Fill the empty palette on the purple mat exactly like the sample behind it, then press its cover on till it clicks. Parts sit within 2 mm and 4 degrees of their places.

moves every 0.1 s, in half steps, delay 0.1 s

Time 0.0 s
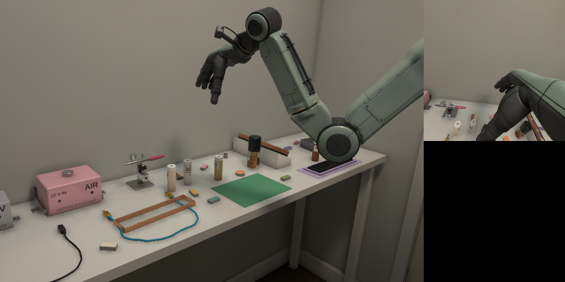C518 R499543506465594506469483593115t519487648i527625649m505626650r484626645e582564462

hold
Rt508504502i500504499m500501500
Rt544531501i502518492m500511498r500505499
Rt569567485i505534480m500527495r498514495
Rt561597460i506540471m500541486r496535482
Rt514604444i505529476m501543476r495535480
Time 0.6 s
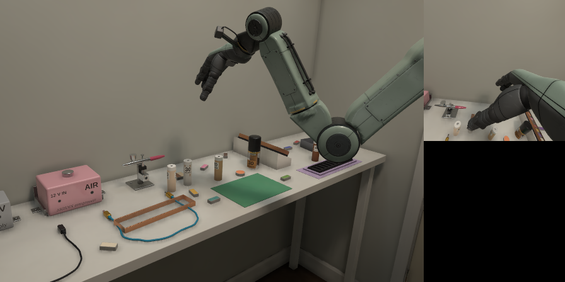C518 R499543506465594506469483593106t563515648i529642642m505638648r483632644e582564462

Rt481576454m501524484r496529479
Rt477537478i501506493m501512489r498511491
Rt487510495i499499501m500504496r499503497
Rt496491508i492471523m499475516r500488510
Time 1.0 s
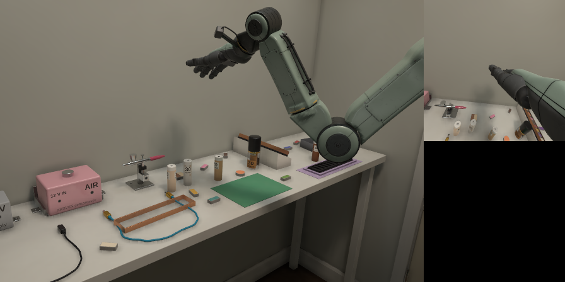C518 R499543506465594506469483593035t576619592i534670619m506678628r478670621e582564462

Rt491474515i488433533m499417521r503437523
Rt479457513i492405524m501382483r507391495
Rt464448500i497424508m503405449r508398450
Rt466457492i500458497r505443441
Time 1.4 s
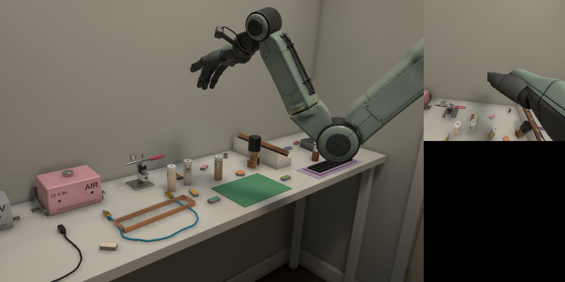C518 R499543506465594506469483593000t562598606i522606653m505597646r482605643e582564462

Rt477473491i500485497
Rt490490496i500496499m500497492r501498491
Rt496497497m500500494r500500494
Rt498498499i500497499 B505500503
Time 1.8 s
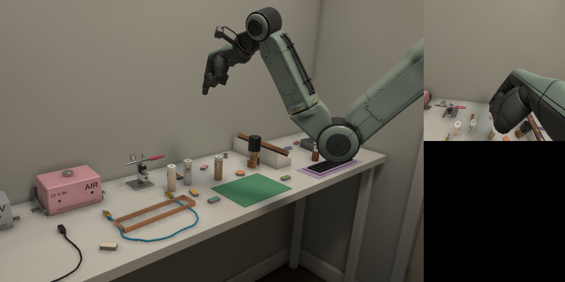C518 R499543506465594506469483593000t529555598i522563651m508552594r487548585e582564462

Ri501496499 B517500510
Ri501496499 B530501519
B537501524
R492506503 B535501522
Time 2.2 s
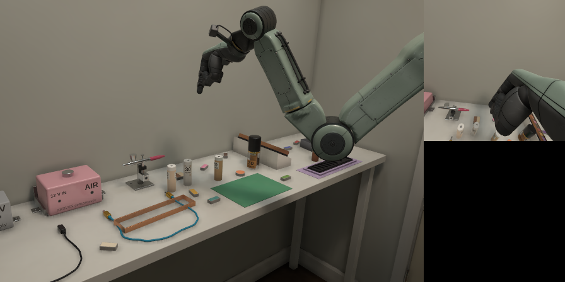C518 R492542505465593505466482592000t527553597i523559649m508553590r487548580e576564464

R499500498 B526500515
R507494496 B511500507
hold
hold
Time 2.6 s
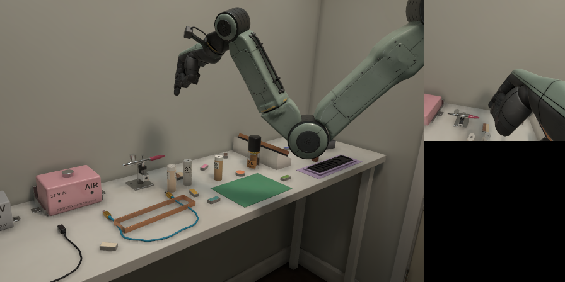C518 R478544505465594503462483591000t527553597i523558649m508553590r487548580e565564467

hold
hold
hold
hold
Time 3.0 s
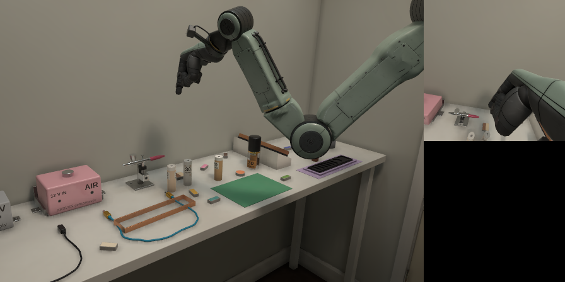C518 R479543504465594503462483591000t527553597i523558649m508553590r487548580e566564467

hold
R518504510504496500500
R539510523509492499500
R558514534513488499500
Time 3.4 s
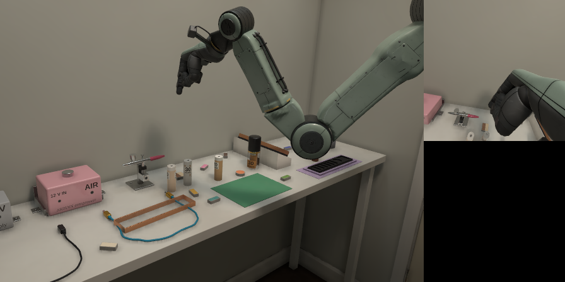C518 R480544505465594504460482590000t527553597i523558649m508553590r487548580e567565467

R575516542516484499500
R594522553521482499500
R607526562524478496500
R608526563524476494500
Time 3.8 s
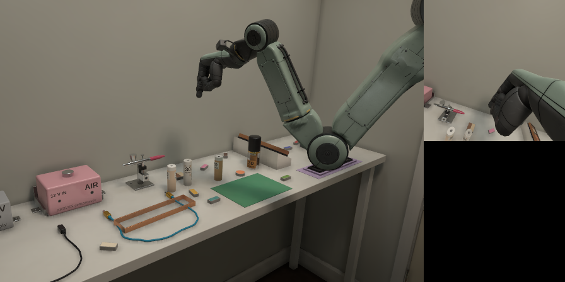C518 R500548516465593513448469580000t527553597i523558649m508553590r487548580e589577471

R605526563522478493500
R599524560518480491500
R591522555517482489500
R585522554514482489500
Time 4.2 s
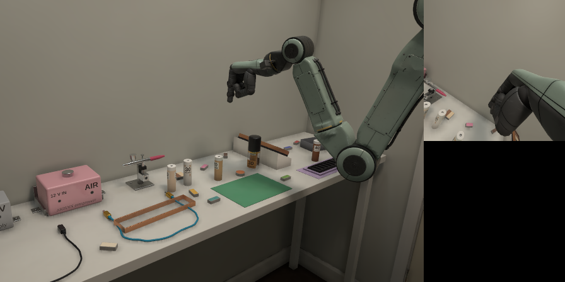C518 R520553529467592521435462566000t527553597i523558649m508553590r487548580e604582472

R585522554514482489500
R585522554514484489500
R584522555513484487500
R584520555512482485500
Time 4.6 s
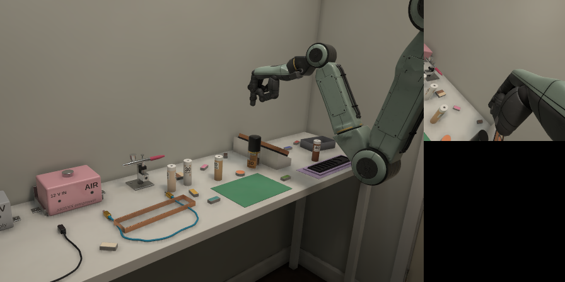C518 R540558541471592527424461551000t527553597i523558649m508553590r487548580e615584472

R586522556512480482500
R589522559512480482500
R592524562511480481500
R598526567512480478500
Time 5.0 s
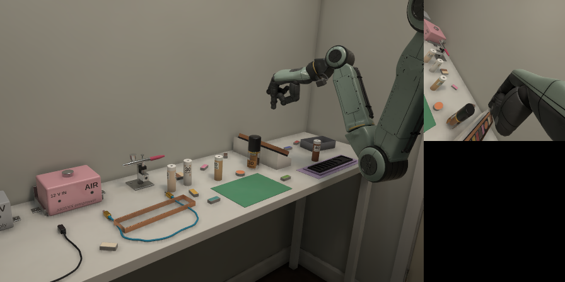C518 R560563554477592532413466535000t527553597i523558649m508553590r487548580e621584476

R602526570514480477500
R601524568513478475500
R595524562511480476500
R580520553509484480500
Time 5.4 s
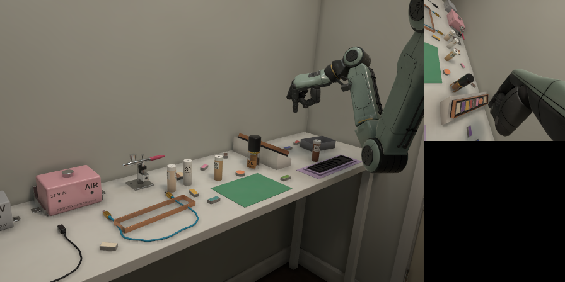C518 R585569571487591539403480514000t527553597i523558649m508553590r487548580e627581489

R563516542507486481500
R546512530505492485500
R529508519503496491500
R513504508
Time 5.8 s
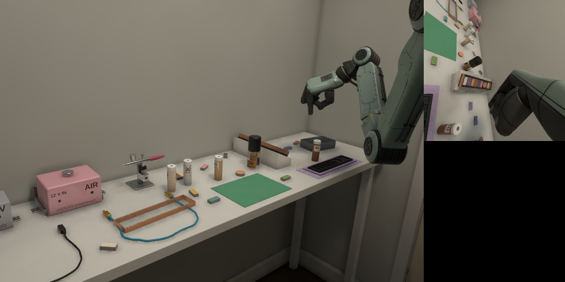C518 R598572579493590542401490505000t527553597i523558649m508553590r487548580e630579494

R504500502
R500498500
hold
hold
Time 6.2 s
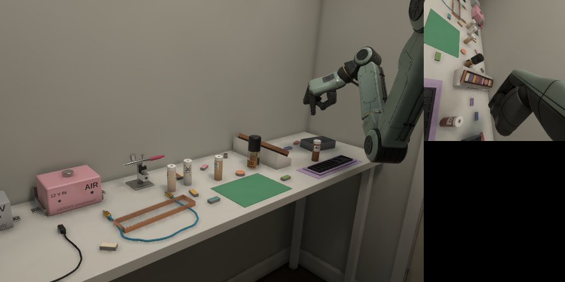C518 R600573581495590543400492504000t527553597i523558649m508553590r487548580e630578495

hold
R500504500
R500518500e500518500
R500534500e499536503
R499540498e499544503
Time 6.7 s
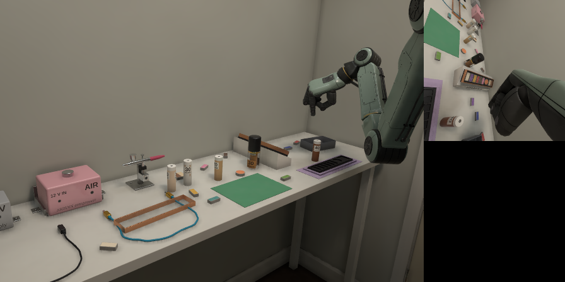C518 R600574581495590543400492504000t527553597i523558649m508553590r487548580e630580495

R498534501e499536503
R500522500e499522503
hold
hold
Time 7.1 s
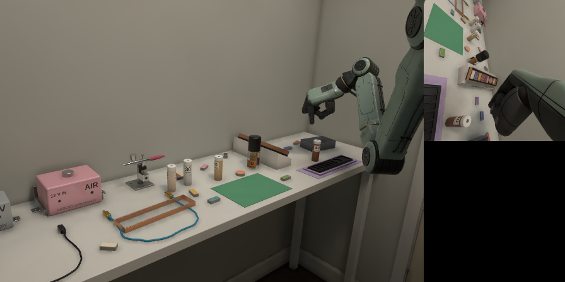C518 R600582581495590543400492504000t527553597i523558649m508553590r487548580e630588495

hold
hold
hold
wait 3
R481500493499498503500
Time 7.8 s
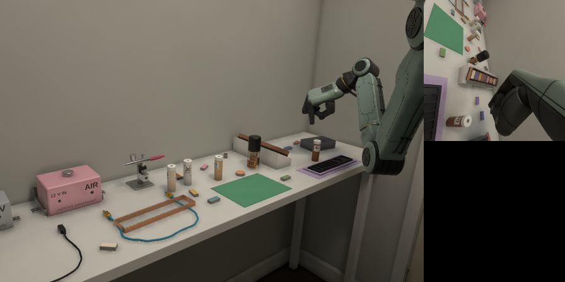C518 R600582581495590543400492504000t527553597i523558649m508553590r487548580e630588495

R460498486498498504500
R440498477497498507500
R423496469495498510500
R404496462493498512500
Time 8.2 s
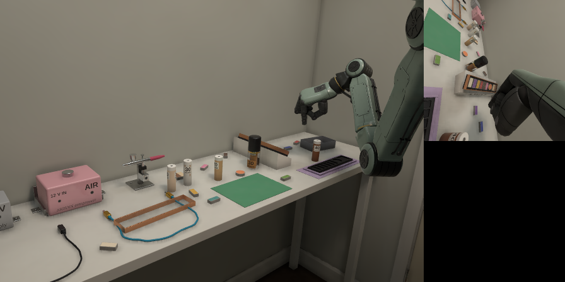C518 R589582577490591541401488503000t527553597i523558649m508553590r487548580e628588494

R389496458494498513500
R383498456493498514500
R384498454493498514500
R384500454495498515500
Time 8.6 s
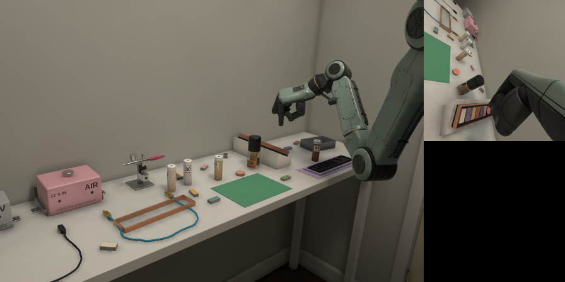C518 R564581567482592536402479503000t527553597i523558649m508553590r487548580e621590489

R383502456494498513500
R382508455493498512500
R382514455493498512500
R383520456495498510500
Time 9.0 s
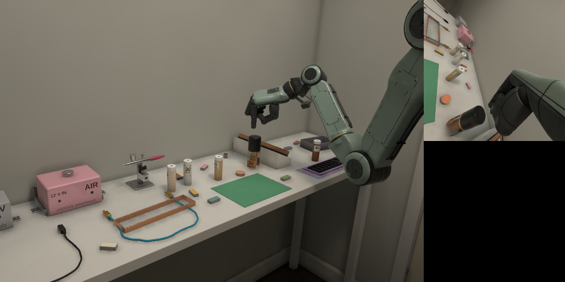C518 R538582557474591531404471503000t527553597i523558649m508553590r487548580e614591484

R386524457495498510500
R386528457494498509500
R386534457493498507500
R386540457492500505500
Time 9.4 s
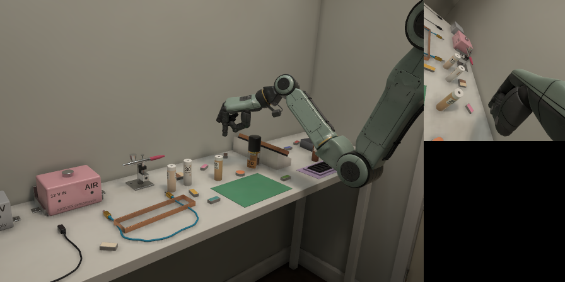C518 R512588547468591526406466504000t527553597i523558649m508553590r487548580e608590481

R389544458492500505500
R399548458491498504500
R408552462491498504500
R426550467491500504500
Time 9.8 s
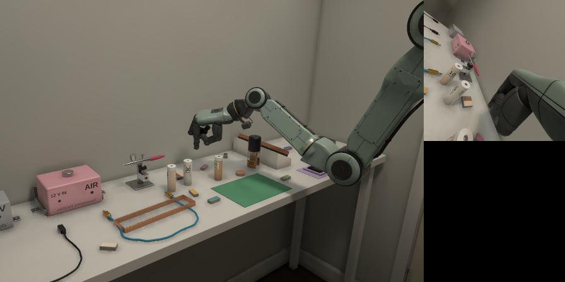C518 R488598537467592519406465505000t527553597i523558649m508553590r487548580e599589480

R445546474493500504500
R464536481497498502500
R480524487498500501500
R491512497498500501500
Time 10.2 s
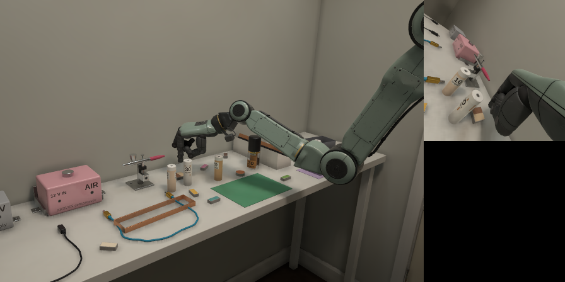C518 R477607531465593514407464507000t527553597i523558649m508553590r487548580e594587479

R498504501
hold
hold
hold
R503520501
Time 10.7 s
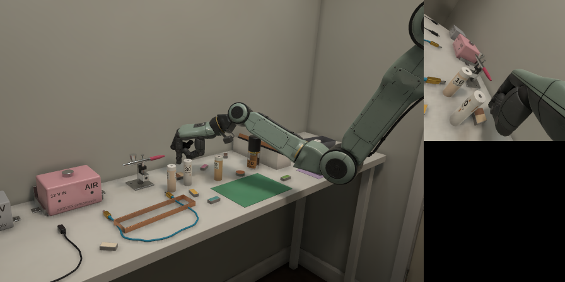C518 R476608531465593513407464507000t527553597i523558649m508553590r487548580e594587479

R504540502
R503540501
R500530500
R500520500
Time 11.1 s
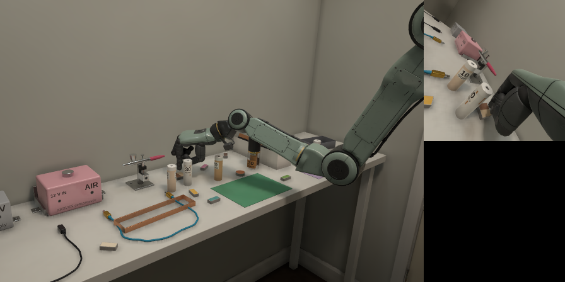C518 R477615531465593513407464507000t527553597i523558649m508553590r487548580e595588478

R502514499
R500508500
R500506500
R500504504
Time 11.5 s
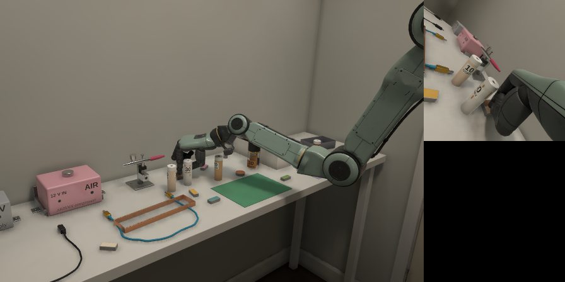C518 R477618531465593514407464507000t527553597i523558649m508553590r487548580e596588478

R504502509
R508502516
R509502521i499499500
R510502522
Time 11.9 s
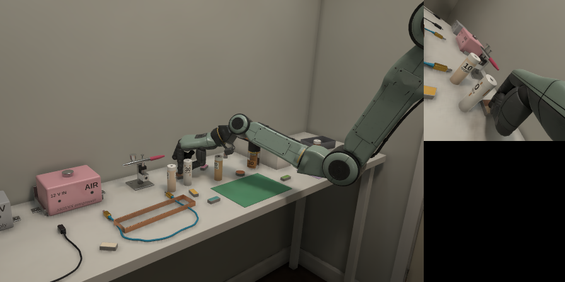C518 R478618533465593513407464507000t527553597i523558649m508553590r487548580e596588479

R510502522
R506502517
R505502511
R504500507
